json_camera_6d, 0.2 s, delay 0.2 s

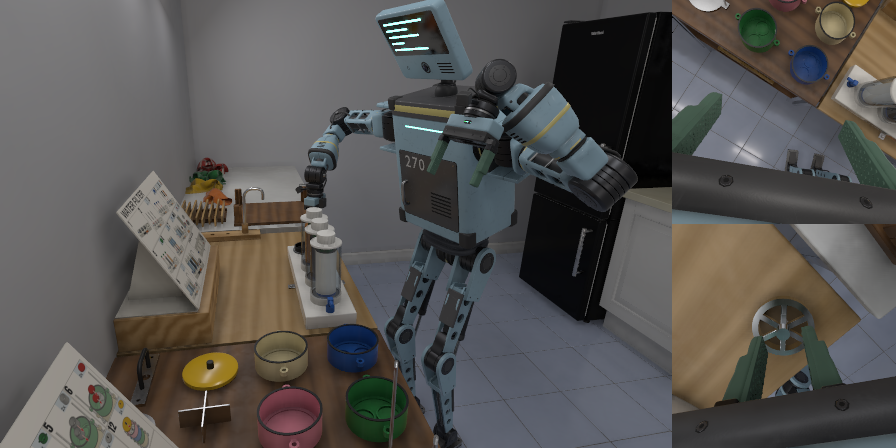R -88 -1 1793, -2 94 33, 38 -30 87, 34. L 246 -105 905, -39 92 8, -53 -30 79, 110. Base. Camera 654, 1 -94 -33
{"right": {"position": [-0.088, -0.001, 1.793], "rotation": [-0.923, -0.150, 0.355, 0.384, -0.300, 0.873], "gripper": 0.034}, "left": {"position": [0.246, -0.105, 0.905], "rotation": [-0.752, -0.266, -0.603, -0.530, -0.300, 0.793], "gripper": 0.110}, "base": [0.000, 0.000, 0.000]}

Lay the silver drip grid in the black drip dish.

{"right": {"position": [-0.086, 0.025, 1.799], "rotation": [-0.923, -0.149, 0.354, 0.384, -0.301, 0.873], "gripper": 0.034}, "left": {"position": [0.245, -0.104, 0.904], "rotation": [-0.752, -0.266, -0.603, -0.530, -0.300, 0.793], "gripper": 0.110}, "base": [0.000, 0.000, 0.000]}
